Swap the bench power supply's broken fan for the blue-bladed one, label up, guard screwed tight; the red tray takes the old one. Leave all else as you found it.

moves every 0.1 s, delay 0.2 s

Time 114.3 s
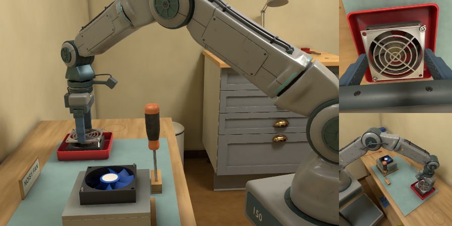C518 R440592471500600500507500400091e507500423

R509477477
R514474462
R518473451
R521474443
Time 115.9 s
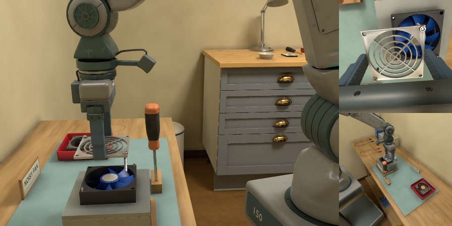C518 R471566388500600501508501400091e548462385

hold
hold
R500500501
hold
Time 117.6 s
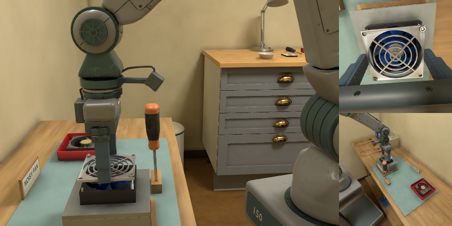C518 R474571381500600501508500400091e547462383

R501504500
R500506500
R499506500500499501500
R500505500
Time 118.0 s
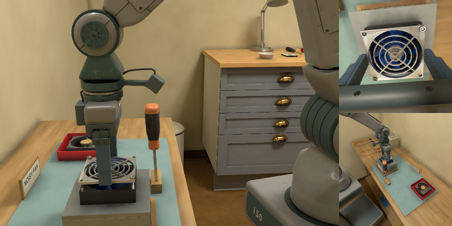C518 R474572381500600501508500400091e547462383

R500505500
R500505500
R500506500
R499506500499500500500
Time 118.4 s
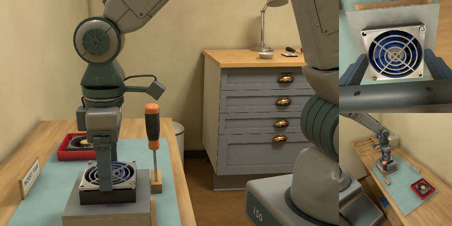C518 R474574381500600501508501400091e546463383

R500500500500500500500
hold
hold
hold
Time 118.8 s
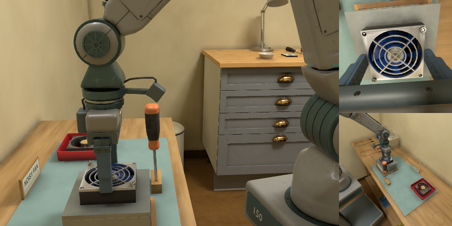C518 R474575381500600500508500400091e545463383

hold
hold
R500500500500500500513
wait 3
R500499500
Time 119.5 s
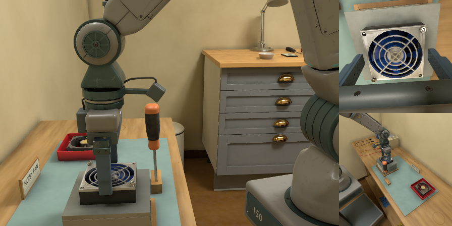C518 R474575380500600500508500400104e545463383

R500493500
R500487502
R502483511
R503484523500500499460
R502489539501501499460
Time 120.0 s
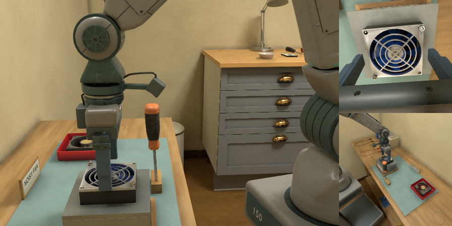C518 R474572381499600500508500400104e547462383

R502496552502501498469
R507500558502501498500
R515503556502501498500
R528504540
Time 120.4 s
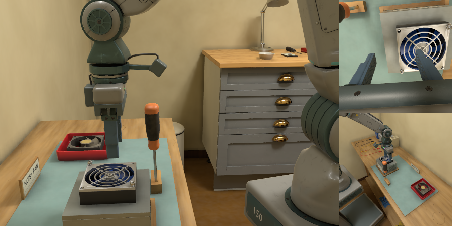C518 R475567397501600502507502400063e549462387

R536505521
R533503507
R523502502
R511502501
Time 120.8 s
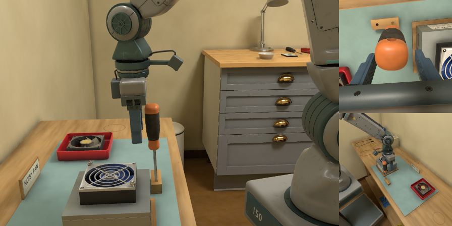C518 R486569415503600503507503400062e554460390

R503501500
hold
hold
R501500499501499499500
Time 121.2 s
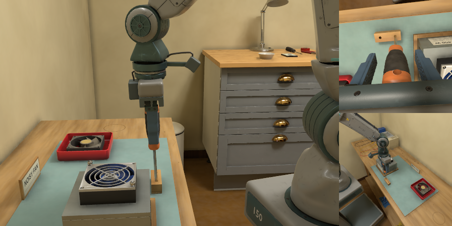C518 R492570415503600503507503400062e559459390

R501500499501499499460
R501500500500500500460
R500500500500500500460
R500500499500500500490
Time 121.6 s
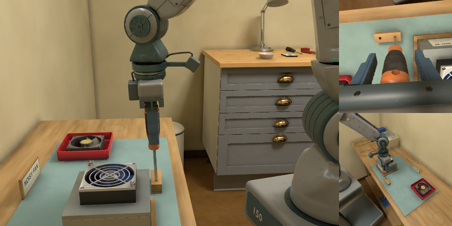C518 R492570415504600504508504400061e558459390

R500500500500500500490
R502499502498500502490
R503498503497500503500
R503495503497500502500
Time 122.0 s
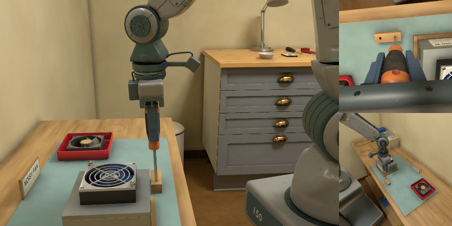C518 R492570415503600504507504400032e559459390

R501491501
R500485500
R501481500
R501479500
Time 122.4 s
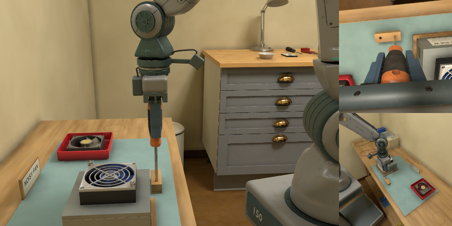C518 R493568416501600501507501400032e562459391

R499477500500498500500
R497469498500489500500
R496459496499477500500
R494450495499466500500
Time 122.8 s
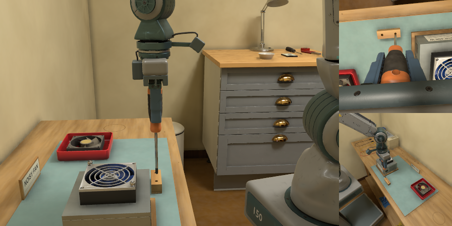C518 R493559416501600501509501400032e567458390

R490447493500459500500
R483459486500452500500
R477475480500448500500
R471490477500446500500
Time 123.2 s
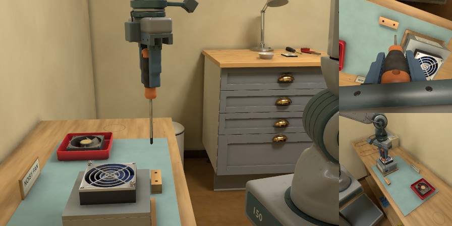C518 R491538414500600500553500415032e573457389

R469498475500445500500
R469501474500445500500
R469501474499446500500
R471502476499449500500
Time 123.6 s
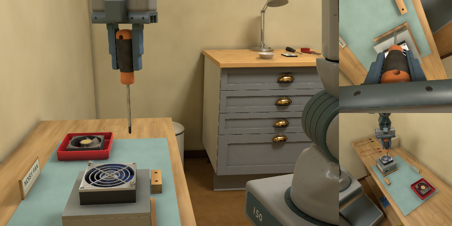C518 R479532404500600501598500479032e565458388

R475504479500453500500
R481506484500462500500
R487507489500473501500
R493505495499486501500
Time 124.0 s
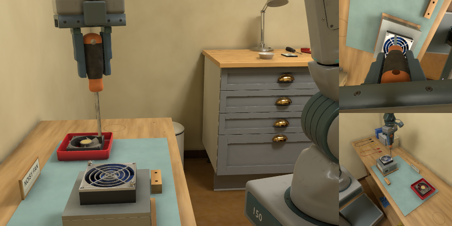C518 R468532394501600500589499546032e554460387

hold
R500499500500499500500
hold
R500500500
